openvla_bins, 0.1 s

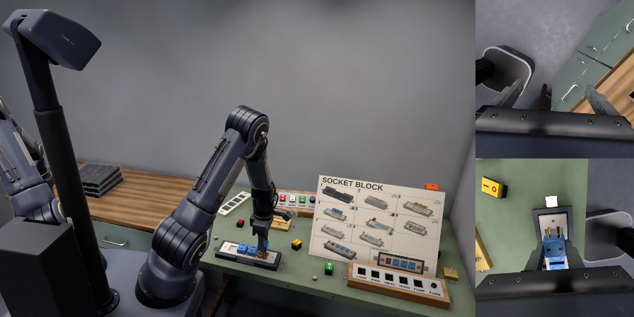R 92 306 1205, 3 90 44, -34 42 -84, 35. L -737 177 1292, 3 90 43, -18 -42 89, 110. Base. Camera 877, -3 -90 -43

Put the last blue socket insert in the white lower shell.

127 132 130 128 128 128 58 128 128 128 128 128 128 255 128 128 128
